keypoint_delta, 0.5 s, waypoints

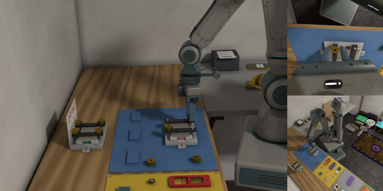R 133 624 1325, 0 100 0, 11 0 -99, 34. Camera 1484, -2 38 92, 100 5 0

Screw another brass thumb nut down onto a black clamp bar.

R496476471466500492533500508
